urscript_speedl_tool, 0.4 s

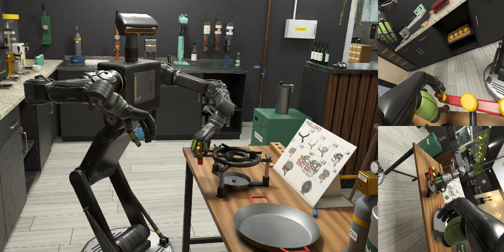R -140 421 1224, 37 91 -19, 62 -9 78, 27, tips 15 26 125, 21 68 126, 4 68 125, -13 69 122, -27 70 109. L 77 566 1500, 0 100 1, 80 -1 60, 31, tips 15 -24 124, 24 -70 126, 6 -70 125, -10 -40 65, -22 -39 59. Base. Camera 734, 1 28 96, 100 -5 0

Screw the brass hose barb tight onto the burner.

speedl(in_tool([0.000, -0.001, 0.000, 0.00, 0.00, 0.00]), a=5) # right
rq_move(183) # right
set_thumb([0.000, 0.000, 0.000]) # right
set_index([0.000, 0.000, 0.000]) # right
set_middle([0.000, 0.000, 0.000]) # right
set_ring([0.000, 0.000, 0.000]) # right
set_little([0.000, 0.000, 0.000]) # right
speedl(in_tool([0.002, -0.002, 0.000, -0.02, 0.00, -1.50]), a=5) # left
rq_move(173) # left
set_thumb([0.000, 0.000, 0.000]) # left
set_index([0.000, 0.000, 0.000]) # left
set_middle([0.000, 0.000, 0.000]) # left
set_ring([0.000, 0.000, 0.000]) # left
set_little([0.000, 0.000, 0.000]) # left
set_base([0.000, 0.000, 0.000])
